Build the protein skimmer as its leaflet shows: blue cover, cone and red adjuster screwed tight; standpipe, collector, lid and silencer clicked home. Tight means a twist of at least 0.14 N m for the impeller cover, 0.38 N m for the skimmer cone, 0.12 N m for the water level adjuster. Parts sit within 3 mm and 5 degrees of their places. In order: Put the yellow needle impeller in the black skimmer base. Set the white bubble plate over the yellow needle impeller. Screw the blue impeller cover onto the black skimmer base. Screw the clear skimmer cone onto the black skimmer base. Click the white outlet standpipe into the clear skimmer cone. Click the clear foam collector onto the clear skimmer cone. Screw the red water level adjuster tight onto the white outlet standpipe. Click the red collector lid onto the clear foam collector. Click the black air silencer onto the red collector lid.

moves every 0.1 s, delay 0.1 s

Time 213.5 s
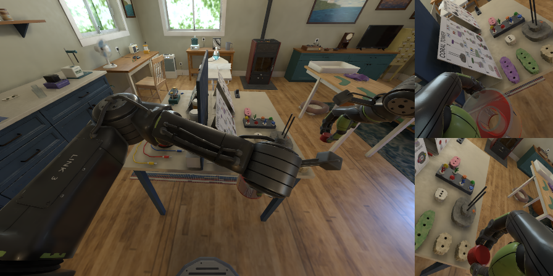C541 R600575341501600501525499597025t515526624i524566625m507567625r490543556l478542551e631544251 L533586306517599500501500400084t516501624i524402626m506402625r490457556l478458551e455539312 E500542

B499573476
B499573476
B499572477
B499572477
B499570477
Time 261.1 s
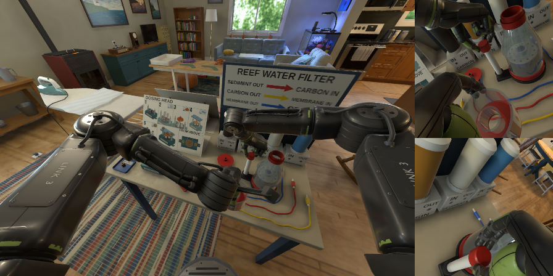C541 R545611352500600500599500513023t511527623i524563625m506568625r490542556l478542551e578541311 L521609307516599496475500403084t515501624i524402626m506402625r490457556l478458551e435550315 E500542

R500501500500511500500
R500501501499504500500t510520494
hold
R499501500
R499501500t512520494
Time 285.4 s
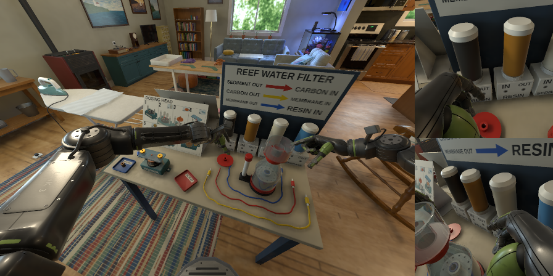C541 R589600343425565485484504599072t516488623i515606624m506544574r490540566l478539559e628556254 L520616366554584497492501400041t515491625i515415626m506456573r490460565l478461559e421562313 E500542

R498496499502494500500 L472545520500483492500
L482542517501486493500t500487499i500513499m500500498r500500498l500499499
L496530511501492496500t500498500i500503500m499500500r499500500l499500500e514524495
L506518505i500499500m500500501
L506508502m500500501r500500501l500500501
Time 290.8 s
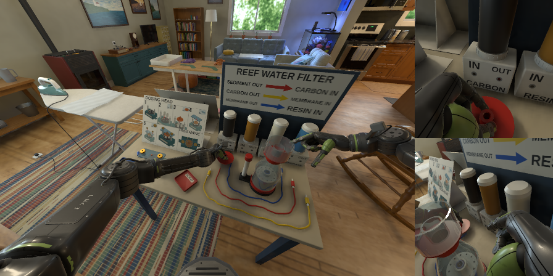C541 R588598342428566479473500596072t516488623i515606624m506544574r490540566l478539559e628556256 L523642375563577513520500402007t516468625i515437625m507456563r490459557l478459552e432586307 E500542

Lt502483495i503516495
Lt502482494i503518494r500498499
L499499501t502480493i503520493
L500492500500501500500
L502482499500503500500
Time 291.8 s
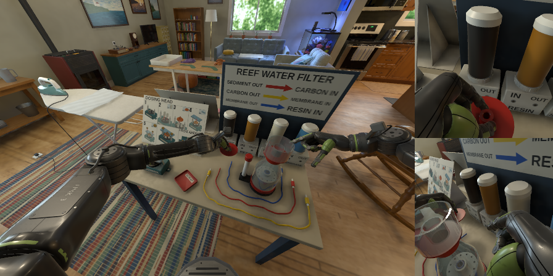C541 R588598342428566480473500596072t516488623i515606624m506544574r490540566l478539559e628556256 L526621373564577507510500401006t516467624i515437625m507455563r490457556l478458551e427573312 E500542

L508439494500509499500e502459507
L509441493500509500500
L511441491500509500500
L515443487499509500500
L519447484499509499500e518469502
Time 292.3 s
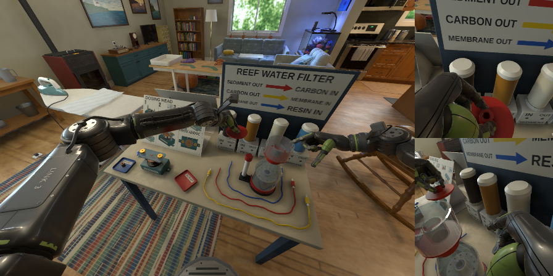C541 R588598342428566479473500596072t516488623i515606624m506544574r490540566l478539559e628556256 L531588368564577497495500400006t516467624i515437625m507455563r490457556l478458551e426553314 E500542

L527457477500510499500e525472502
L535471471500510500500e530479501
L540485466499509500500
L543496464499508500500
L542506464500507500500
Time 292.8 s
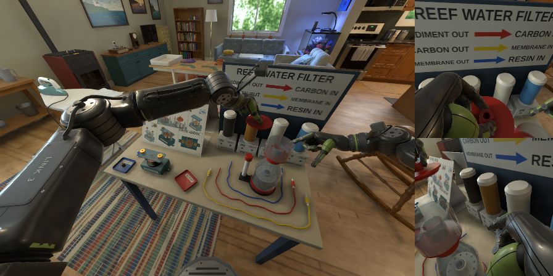C541 R588598342428566479473500596072t516488623i515606624m506544574r490540566l478539559e628556256 L548568353563576485477499403006t516467624i515437625m507455563r490457556l478458551e436542315 E500542

L537513468500506500500
L521518481500504499500t503480493e528505499
R498500501 L506518495500502499500e514504499
L498512501e510502499
Le511500499
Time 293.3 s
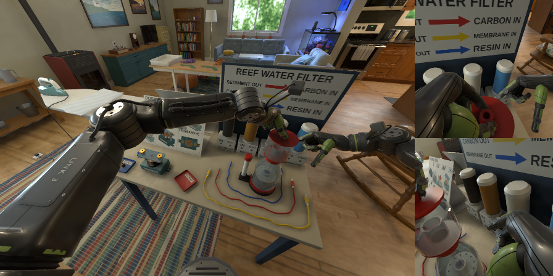C541 R588598342428566480473500596072t516488623i515606624m506544574r490540566l478539559e627556257 L563574340561576479468499405006t517467624i515437625m507455563r490457556l478458551e446544316 E500542

hold
hold
L500504502501500501500
L501507502502500502500
L500509501502500501500
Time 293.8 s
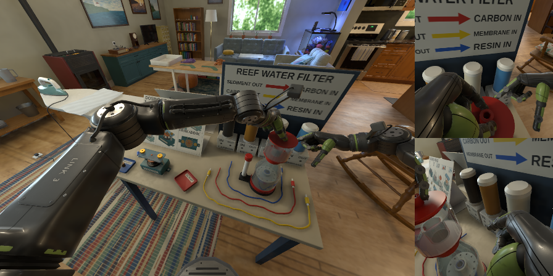C541 R588598342428566480473500596072t516488623i515606624m506544574r490540566l478539559e628556256 L563575340561577479468500405006t517467624i515437625m507455563r490457556l478458551e447544315 E500542

L499510501
L498509502
L498507502
L499504501
hold
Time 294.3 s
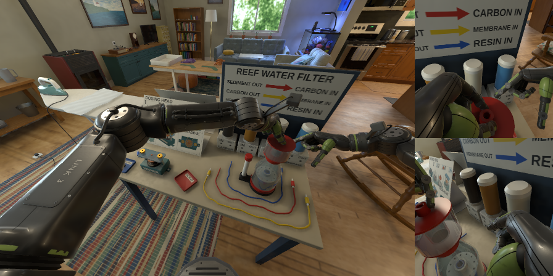C541 R588598342428566480473500596072t516488623i515606624m506544574r490540566l478539559e628556256 L564580340560578481468501405006t517468624i515437625m507455563r490457556l478458551e447546316 E500542

L499502501
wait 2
L500505501
L501508501
L501510500
L502513500
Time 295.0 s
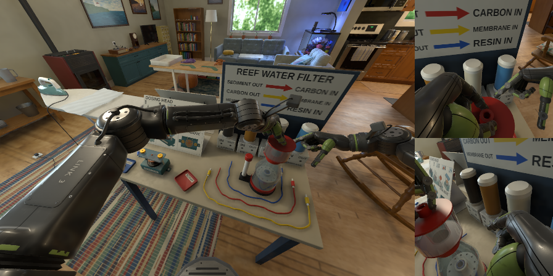C541 R588598342428566480473500596072t516488623i515606624m506544574r490540566l478539559e628556257 L564580340561577481468502405006t518468624i515437625m507455563r490457556l478458551e448547316 E500542

hold
L503512500t499480493
hold
L502512500
hold
L501508500
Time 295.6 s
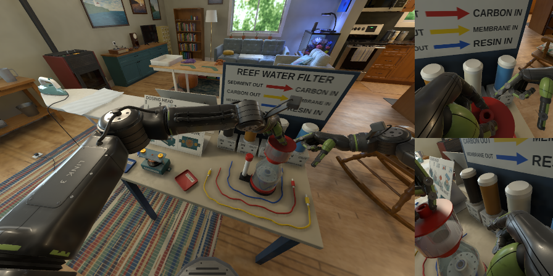C541 R589598343428566480473500596072t516488623i515606624m506544574r490540566l478539559e628556257 L565580340561577482468502405006t518468625i515438625m507455563r490457556l478458551e449548316 E500542

L500504501
L499500501
L498497501
L498497501
hold
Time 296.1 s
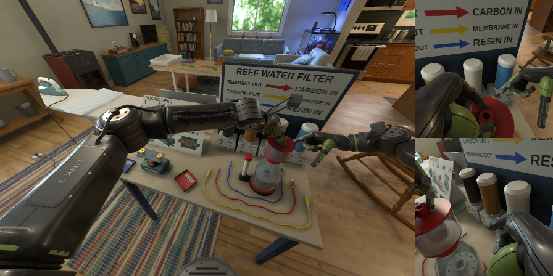C541 R588598342428566479473500596072t516488623i515606624m506544574r490540566l478539559e628556257 L564580340560578481468501405007t516468624i515437625m507455563r490457556l478458551e448547315 E500542

hold
hold
L499498501500500500500t502485495i503515495
Lt501495499i501505499
Lt500501500i500499500
Lt500503500i500497500
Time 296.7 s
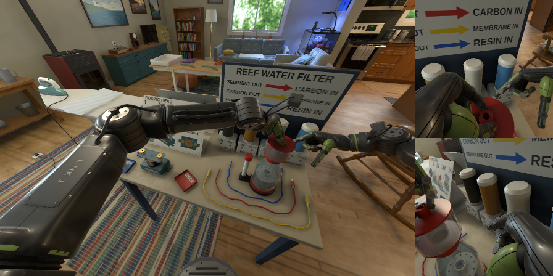C541 R588598342428566480473500596072t516488623i515606624m506544574r490540566l478539559e628556256 L564580340560578481468501405008t516469625i515437625m507455563r490457556l478458551e448547315 E500542

Lt501503500i500496500
Lt501502500
Lt500503500i500499500m500500502r500501501l500501501
Lm500501505r500501502
Lm500500506r500502506l501502505
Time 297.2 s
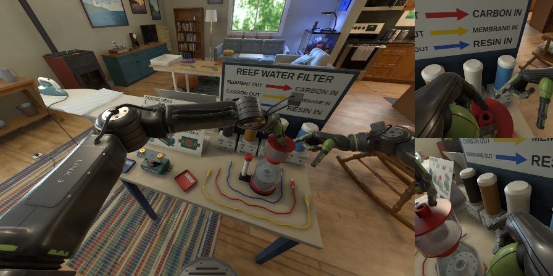C541 R588598342428566480473500596072t516488623i515606624m506544574r490540566l478539559e628556256 L564579340560578481468501405014t516472625i515433625m507455564r490457556l478459551e448546316 E500542

Lt499500500m500501504r500501504l501501504
Lm500502504r500502507
Lm500501505l501501503
Lr500501504
R500501500 L498500502t500503500i500498500l500501503
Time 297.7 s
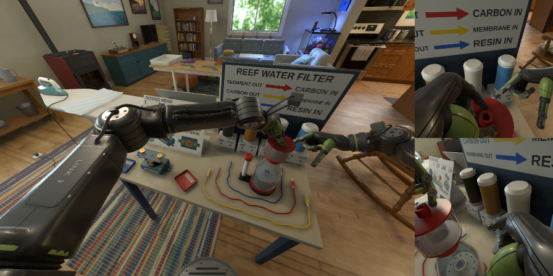C541 R588598342428566479473500596072t516488623i515606624m506544574r490540566l478539559e628556256 L564579340560578481468501405013t515473625i515433625m507457572r490460564l479461557e448546316 E500542

R505503495500499499500 L494494503m499499502
R512505487500497499500 L489486504t500505500i500495500r500500501
R524508476500494500500 L478479504500500499500l500499501e489483499
R534512466499492500500 L465476503e478483499
R538514461500491499500 L453482500499499498500e464491498
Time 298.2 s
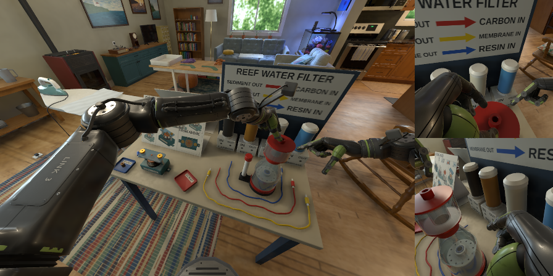C541 R597601334429566475467500594072t516488623i515606624m506544574r490540566l478539559e628556253 L557572341560577481468502405021t515478625i516428626m506456575r490460566l479461559e443543315 E500542

R539515460500490499500 L444491496498499497500e456499496
R539514461500490499500 L441496495498499497500e451502492
R537513463499491499500 L441499494498499497500e452503488
R528510471499493500500 L440499494498499497500e453504484
R517506483500495500500 L441498494498499497500e452503479
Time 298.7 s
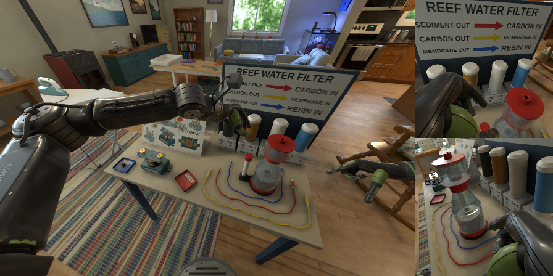C541 R619608312435567464452500588072t516488623i515606624m506544574r490540566l478539559e630555248 L527567338565574482471501404021t515478625i516428626m506456575r490460566l479461559e414543311 E500542

R507504493 L441499494498499496500e455504475
L440499494498500496500e455505470
L439498494498500497500
L441499494498499497500
L443499494498499497500
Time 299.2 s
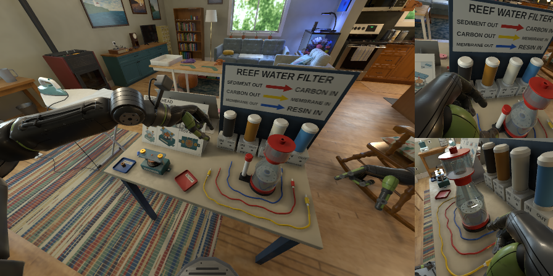C541 R623609309436567462449500586072t516488623i515606624m506544574r490540566l478539559e630556249 L496566333570569482474501403021t515478625i516428626m506456575r490460566l479461559e386547293 E500542

L447499495498500497500
L460499497499500498500
L473500499499500499500
L487501501
hold
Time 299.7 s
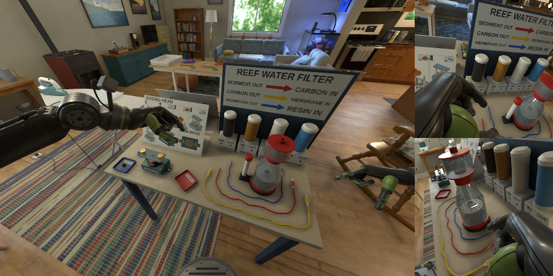C541 R623609310436567462449500586072t516488623i515606624m506544574r490540566l478539559e630556249 L476565330573566482475500403021t515478625i516428626m506456575r490460566l479461559e371551274 E500542

L498501502
hold
hold
B498498502
B495494505
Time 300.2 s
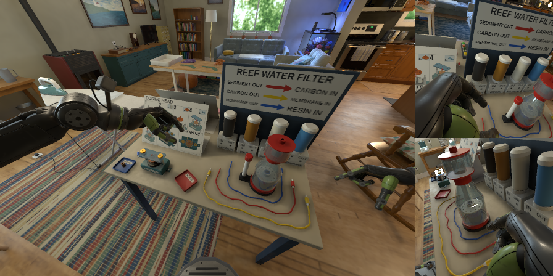C541 R623609310436567462449500586072t516488623i515606624m506544574r490540566l478539559e630556249 L475565330573566481475500403021t515478625i516428626m506456575r490460566l479461559e371551273 E500542

B492489509
R500501499 B489485512
B486480516
B483476520
B481472524
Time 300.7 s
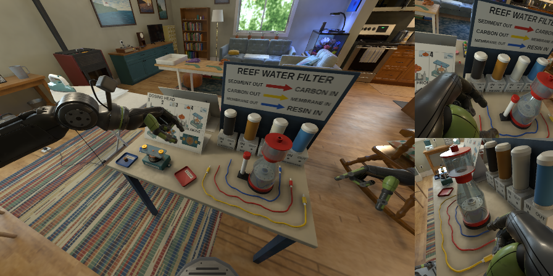C541 R623609309436567462449500586072t516488623i515606624m506544574r490540566l478539559e629556249 L476565330573566481475500403021t515478625i516428626m506456575r490460566l479461559e371551275 E500542

B478468527
B475465530
B472462532
B470457535
B468454538
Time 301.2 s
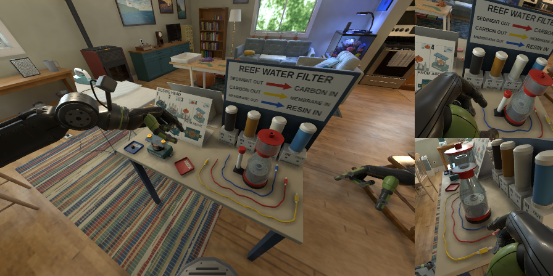C541 R623609309436567462449500586072t516488623i515606624m506544574r490540566l478539559e628556249 L476565330573566481475500403021t515478625i516428626m506456575r490460566l479461559e370551276 E500542

B467451541
B465449543
B464447544
R505500495500500500500 L506496494501500500500 B462445545
B460441548
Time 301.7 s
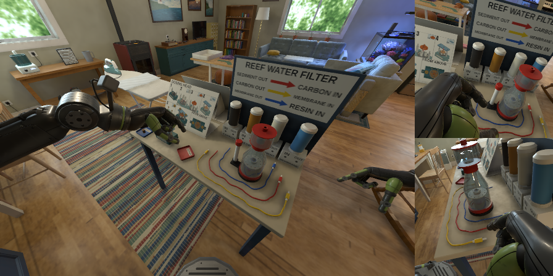C541 R626609307436567462449500586072t516488623i515606624m506544574r490540566l478539559e631556246 L478565328573566481475500403021t515478625i516428626m506456575r490460566l479461559e373550275 E500542

L500499499 B459440549
B459440550
B460440550
B459439550
R499499500 B459439550
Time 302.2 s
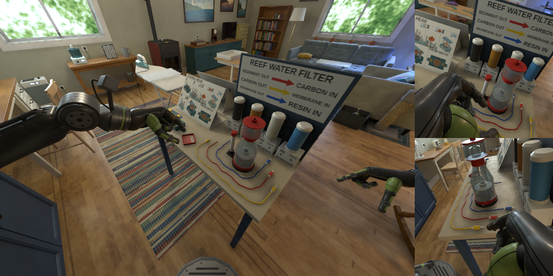C541 R626609307436567462449500586072t516488623i515606624m506544574r490540566l478539559e630556247 L478565328573566481475500403021t515478625i516428626m506456575r490460566l479461559e372550276 E500542

B459439550
B459440550
B460441549
B461442548
B462444546
